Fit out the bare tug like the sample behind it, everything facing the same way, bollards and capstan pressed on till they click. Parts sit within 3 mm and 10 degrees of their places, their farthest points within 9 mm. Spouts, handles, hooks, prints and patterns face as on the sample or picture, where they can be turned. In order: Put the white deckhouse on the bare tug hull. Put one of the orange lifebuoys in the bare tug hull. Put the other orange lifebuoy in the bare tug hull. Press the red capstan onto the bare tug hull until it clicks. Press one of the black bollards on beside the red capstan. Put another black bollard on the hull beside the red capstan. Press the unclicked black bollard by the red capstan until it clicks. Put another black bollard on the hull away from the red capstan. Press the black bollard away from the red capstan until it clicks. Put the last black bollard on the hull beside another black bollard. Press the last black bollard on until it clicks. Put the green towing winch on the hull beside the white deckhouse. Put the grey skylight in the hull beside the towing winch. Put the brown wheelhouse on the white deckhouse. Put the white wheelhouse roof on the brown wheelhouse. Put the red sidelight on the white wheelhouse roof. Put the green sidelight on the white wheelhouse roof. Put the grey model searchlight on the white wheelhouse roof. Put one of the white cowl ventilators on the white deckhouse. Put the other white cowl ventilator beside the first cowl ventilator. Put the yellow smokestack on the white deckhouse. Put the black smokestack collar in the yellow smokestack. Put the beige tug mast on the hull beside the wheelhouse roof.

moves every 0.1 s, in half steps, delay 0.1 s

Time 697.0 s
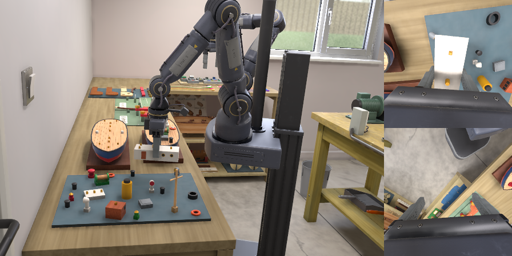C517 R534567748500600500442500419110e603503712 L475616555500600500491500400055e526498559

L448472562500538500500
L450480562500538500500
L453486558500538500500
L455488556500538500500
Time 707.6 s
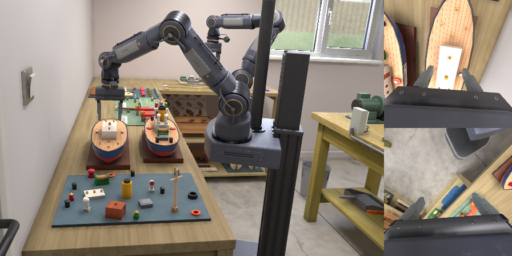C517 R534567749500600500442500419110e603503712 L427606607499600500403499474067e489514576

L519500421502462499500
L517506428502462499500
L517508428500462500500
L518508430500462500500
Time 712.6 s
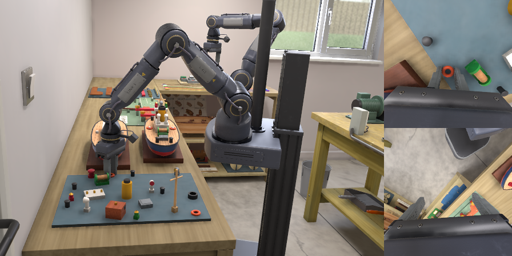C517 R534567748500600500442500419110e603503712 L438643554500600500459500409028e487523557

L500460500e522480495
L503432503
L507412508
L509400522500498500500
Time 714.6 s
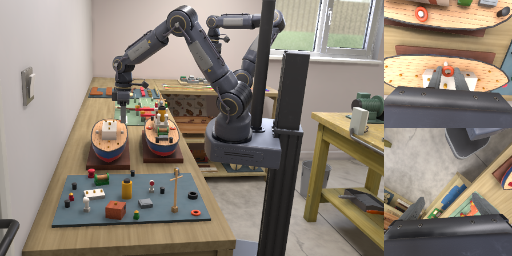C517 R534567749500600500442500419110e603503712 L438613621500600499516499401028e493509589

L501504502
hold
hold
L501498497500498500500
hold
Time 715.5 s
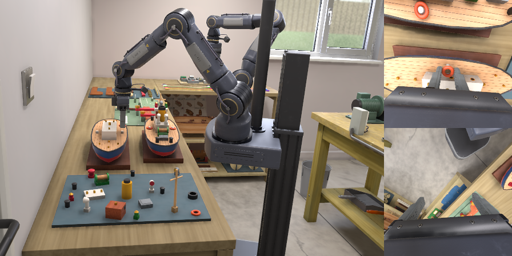C517 R534567749500600500442500419110e603503712 L437618622500600500517500401028e491510591

L502518499
L502510499
L502508499
L501510497
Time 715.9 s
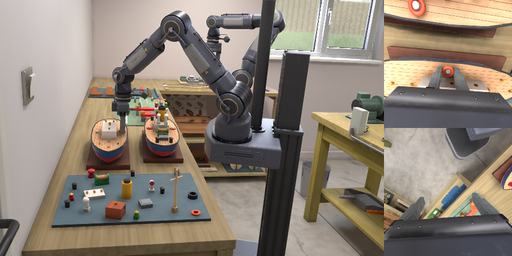C517 R534567749500600500442500419110e603503712 L437623622500600500517500401028e489512592

L501508497
L501506497
hold
L502504499
hold
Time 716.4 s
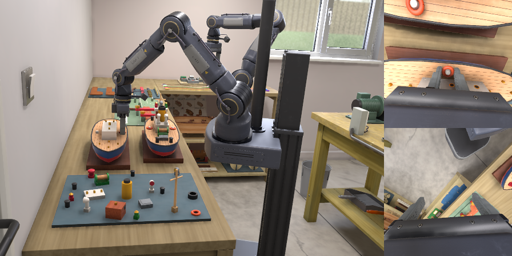C517 R534567749500600500442500419110e603503712 L437624622500600500517500401028e488513592

hold
L502502499
L502500499500500500513
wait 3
L501494497
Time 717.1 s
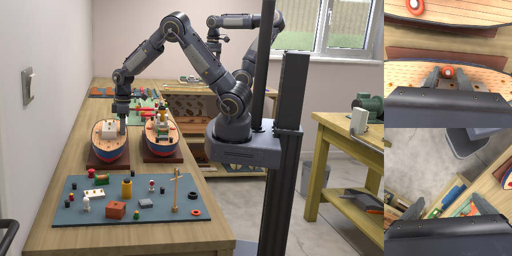C517 R534567749500600500442500419110e603503712 L437624622500600500517500401041e488513592

L503480497
L510462491
L529456466
L550460438500498500504
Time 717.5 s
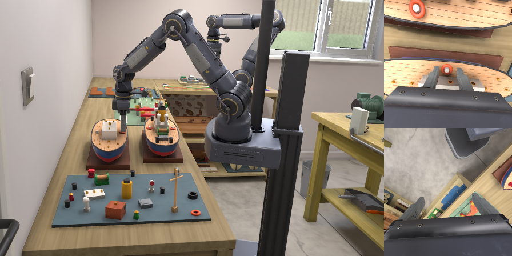C517 R534567749500600500442500419110e603503712 L440618619500600500517500401041e492509589

L567476419
L573488410502496499500
L573500406499496498500
L570502407499496498500
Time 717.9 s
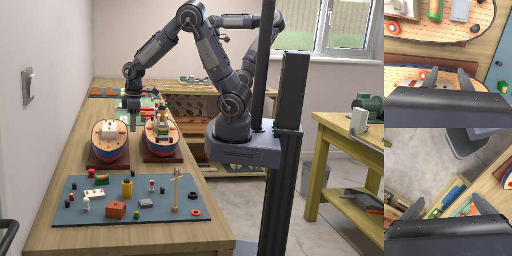C517 R534567748500600500442500419110e603503712 L453615601500600500519500402045e504502577

L570504407500496500500
L569506405500494500500
L569506405500494500500
L567506404500494500500
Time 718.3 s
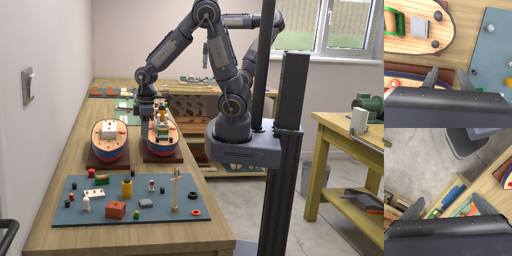C517 R534567748500600500442500419110e603503712 L467616582500600500523500403045e516498567

L566506402
L562508403497496499500
L562508401497494499500
L560510402
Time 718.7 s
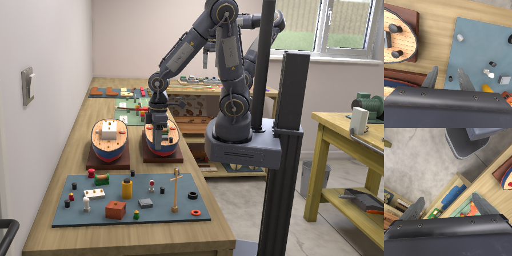C517 R534567748500600500442500419110e603503712 L478618564500600500525500403045e525497562

L558510403500494500500
L557510401500494500500
L555510399
L554510397497496499500
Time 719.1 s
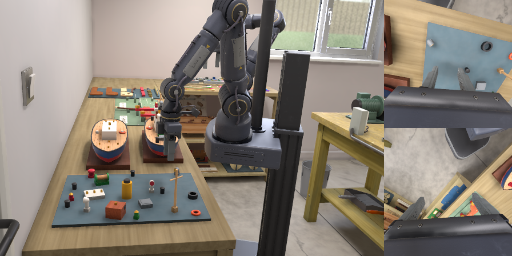C517 R534567748500600500442500419110e603503712 L491620541499600500529501404045e532497558

L552512398497496499500
L550512399500496500500
L550514397500496500500
L549514395500496500500
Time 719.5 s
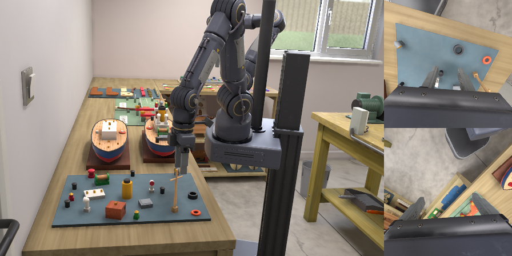C517 R534567748500600500442500419110e603503712 L501623520500600500533500406045e528499554

L546522398499496498500
L544530400
L535544416498498501500
L525550438
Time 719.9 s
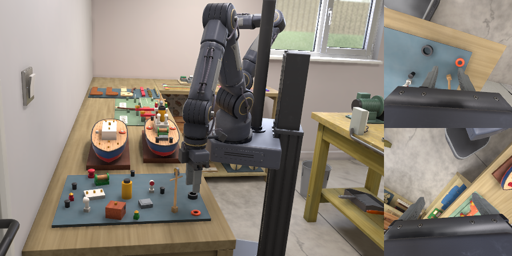C517 R534567748500600500442500419110e603503712 L509628502500600500535500406045e523504547

L516548464
L509540482
L501522497
L500506500
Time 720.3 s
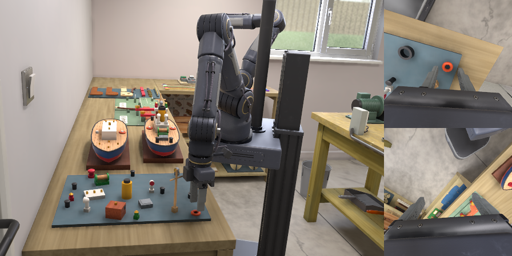C517 R534567748500600500442500419110e603503712 L512637495500600500535500406045e518512538

hold
hold
L501512502
L499524503
L499526503
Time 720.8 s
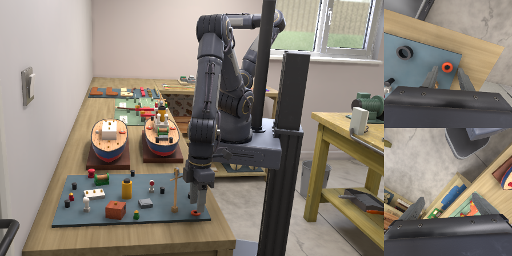C517 R534567748500600500442500419110e603503712 L512638495500600500535500406045e518513537

L498518501
L500510500
L502506499
hold
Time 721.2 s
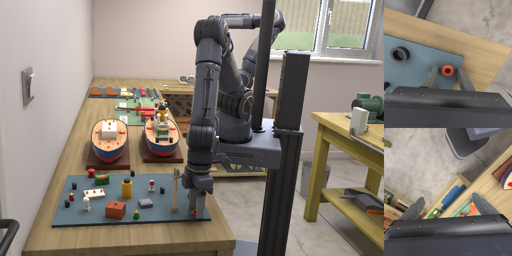C517 R534567748500600500442500419110e603503712 L511642495500600500535500406045e516516535

hold
L501498502
L501498502500500500460
L501498502500500500460
L500500500500500500460
hold
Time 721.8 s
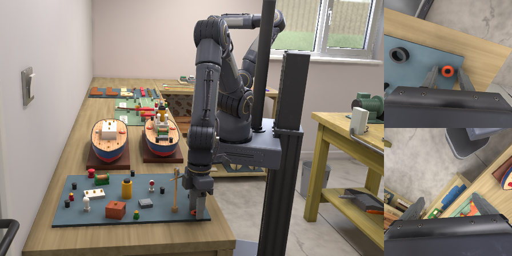C517 R534567748500600500442500419110e603503712 L512643495500600500535500406045e516516534

L500498500500500500468
hold
hold
L503500501
hold
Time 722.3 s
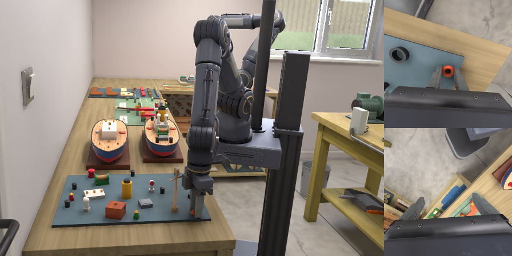C517 R534567748500600500442500419110e603503712 L512643495500600500535500406028e516516534

hold
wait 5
L498500501
hold
hold
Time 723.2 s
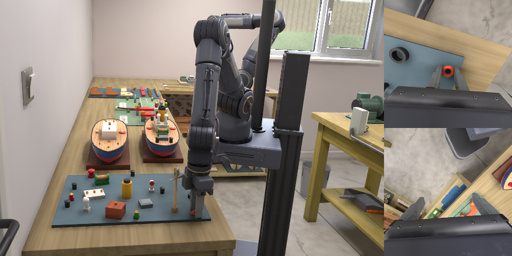C517 R534567748500600500442500419110e603503712 L511643495500600500535500406028e516517534

hold
L501480502
L500458506
L494438527
L487432554
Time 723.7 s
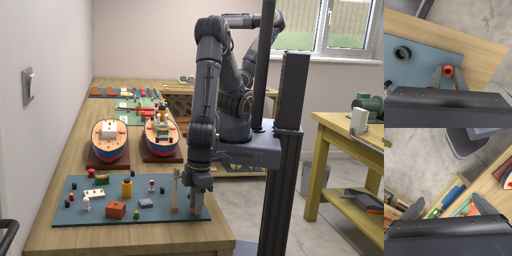C517 R534567748500600500442500419110e603503712 L511639496500600500535500406028e517514537

L479442580500502500500
L473456596
L469468602502504499500
L465472603502504499500
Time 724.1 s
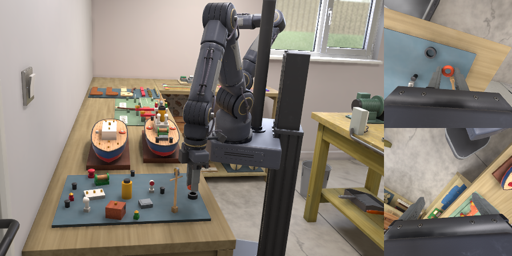C517 R534567748500600500442500419110e603503712 L508628510500600499534499406028e523503549

L462476602502504499500
L460478600500504500500
L454478602
L451478597500502500500
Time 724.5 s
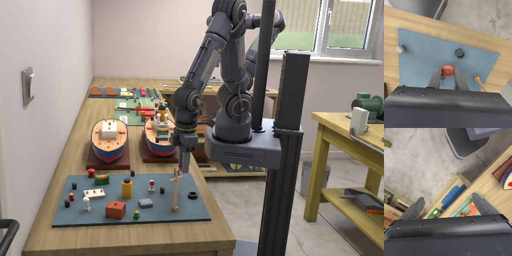C517 R534567748500600500442500419110e603503712 L499622534500600499531499405028e533496558

L448478596502504499500
L447478592
L443478593503504501500
L439480592501504502500
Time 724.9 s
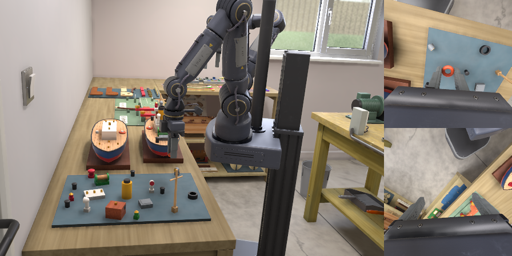C517 R534567748500600500442500419110e603503712 L488617553500600500529499404028e534496560

L437482587500504500500
L432480586
L429480583502504499500
L427480581503504501500
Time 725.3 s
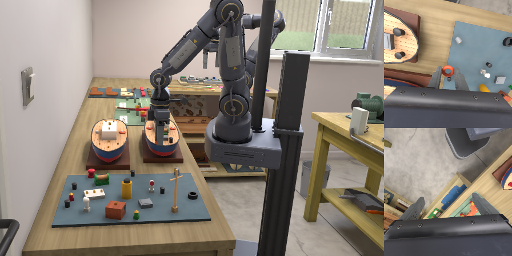C517 R534567748500600500442500419110e603503712 L475613572500600499526499403028e525496564

L422482579501506502500
L421482575
L419482569500504500500
L415482570502504499500
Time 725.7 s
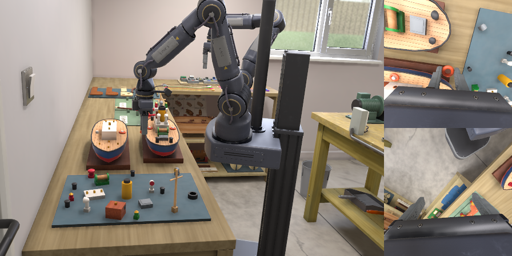C517 R534567748500600500442500419110e603503712 L459610588500600499523499403028e512499571

L415482564503504501500
L411482563501504502500
L410482559501504502500
L409484558500504500500
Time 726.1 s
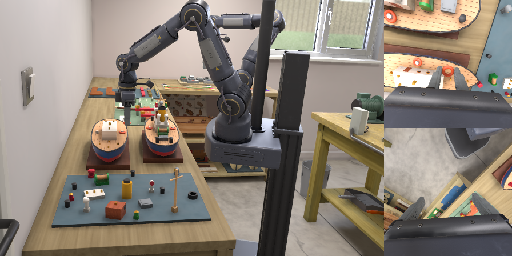C517 R534567749500600500442500419110e603503712 L443606600500600500520500402028e503503577

L407486552500504500500
L407490550501504502500
L405504546
L416522539501502502500
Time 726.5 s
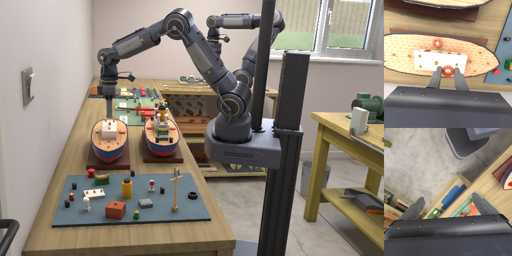C517 R534567749500600500442500419110e603503712 L421604613501600500517500401028e486515589

L446548523
L480564508
L499560498
L503544497
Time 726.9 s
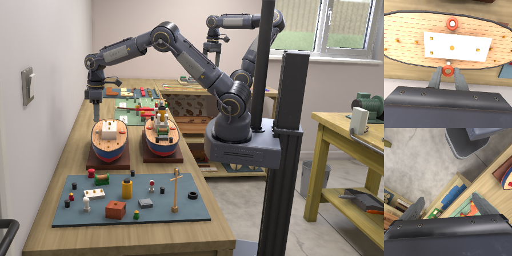C517 R534567749500600500442500419110e603504712 L412614618500600500517500401028e479524593

L501522497
hold
hold
hold
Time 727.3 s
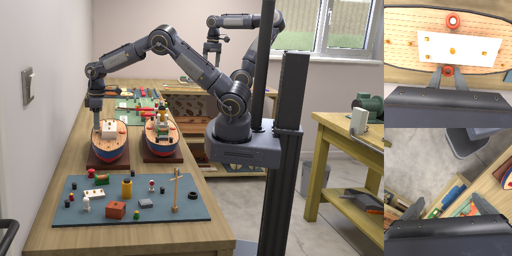C517 R534567749500600500442500419110e603503712 L412619617500600500517500401028e478525593

hold
hold
L503498497
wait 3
L502506499
L502512499
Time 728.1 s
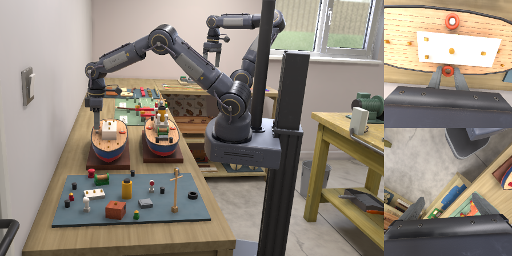C517 R534567749500600500442500419110e603503712 L412619617500600500517500401028e478525593

L502516499
L501514497
L501514497
L502512499
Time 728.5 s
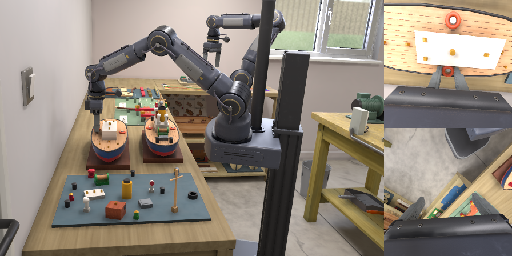C517 R534567749500600500442500419110e603503712 L412622617500600500517500401028e477526593

L502510499
L502508499
L501506497
L501504497
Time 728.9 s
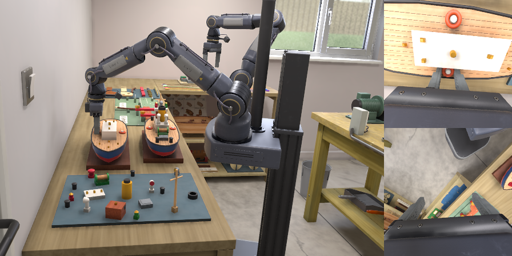C517 R534567749500600500442500419110e603503712 L412624617500600500517500401028e476527593

hold
hold
L501502497
L501500497500500500513
L501498497
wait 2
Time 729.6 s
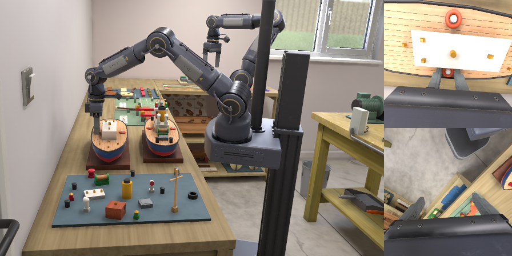C517 R534567749500600500442500419110e603503712 L412624617500600500517500401028e476527594

hold
hold
L502496499
L503480497
L501464489
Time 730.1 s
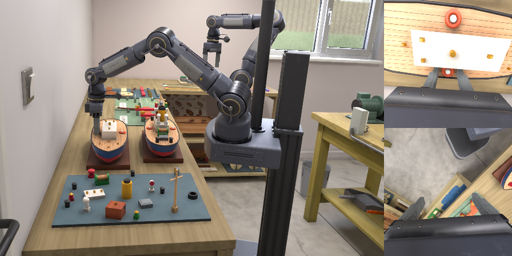C517 R534567749500600500442500419110e603503712 L412624617500600500517500401041e477527593

L496454459500498500500
L492456427500496500500
L490466400500492500500
L497480394500492500500
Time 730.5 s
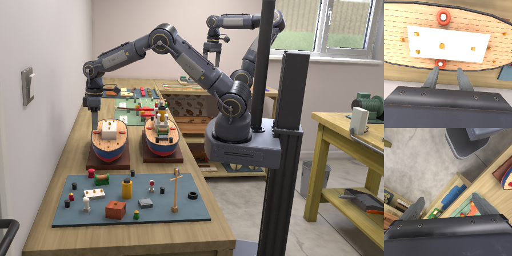C517 R534567749500600500442500419110e603503712 L411616610500600500518500402041e479523589

L501492389500490500500
L507496389500490500500
L516502388500490500500
L523504392500490500500
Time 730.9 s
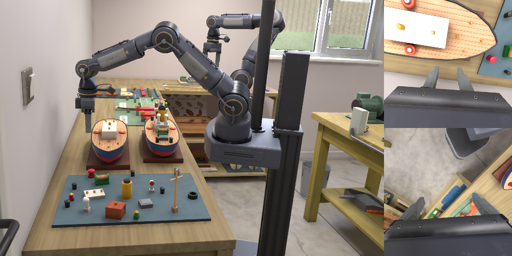C517 R534567748500600500442500419110e603503712 L411613585500600500525500403041e482521576

L529510391500488500500
L533518398500490500500
L537534405500492500500
L539548417500494500500
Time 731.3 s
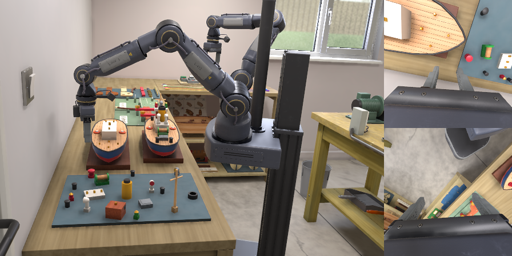C517 R534567748500600500442500419110e603503712 L416616563500600500532500405041e485520566

L532562436500494500500
L521564460
L512558479
L506540492
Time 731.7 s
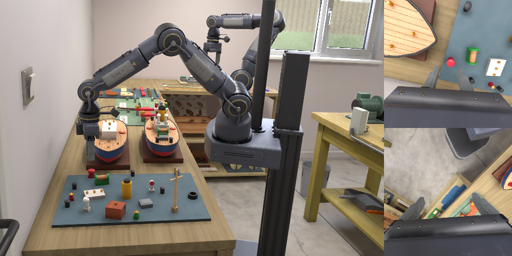C517 R534567748500600500442500419110e603503712 L421629552500600500535500406041e483525561

L504520499
hold
hold
L502498499
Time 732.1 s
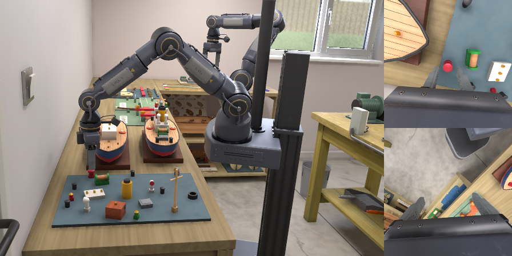C517 R534567748500600500442500419110e603503712 L422633551500600500535500406041e482526561

L502502499
L502520499
L503538501
L503540501
L502530499
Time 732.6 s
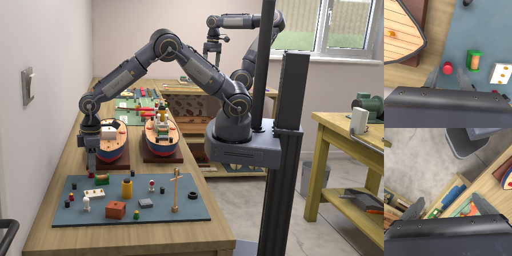C517 R534567748500600500442500419110e603503712 L422638551500600500535500406041e480529561

L502518499
L502510499
hold
hold
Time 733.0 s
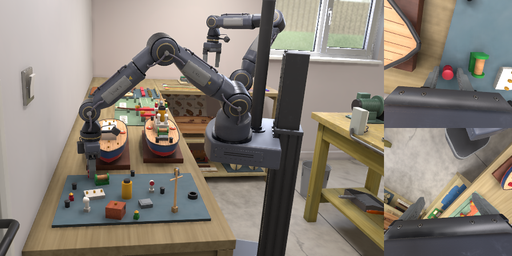C517 R534567748500600500442500419110e603503712 L422642551500600500535500406041e479531561

L500500500498500501460
hold
hold
hold
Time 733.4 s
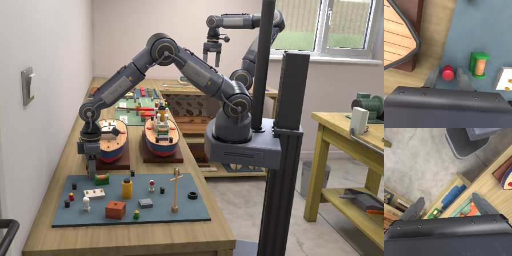C517 R534567748500600500442500419110e603503712 L422642551500600499535499406041e479531561

hold
hold
hold
hold
L502486499
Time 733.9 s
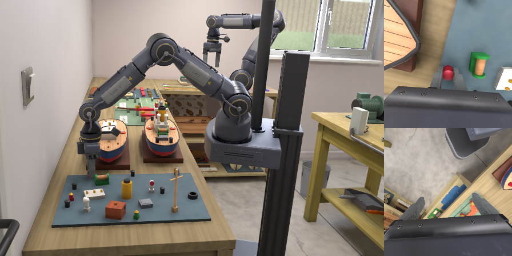C517 R534567748500600500442500419110e603503712 L422642551500600499535499406023e479531561

L502474499
L502456499
L503442501
L503428501
